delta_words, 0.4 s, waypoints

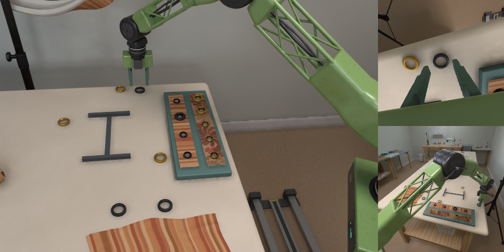R -171 752 1204, 0 100 0, 99 0 14, 52. Base. Camera 784, 2 62 78, 100 -4 0

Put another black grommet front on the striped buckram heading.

R right 1 down 28 away 1 tipaway 0 B500500500
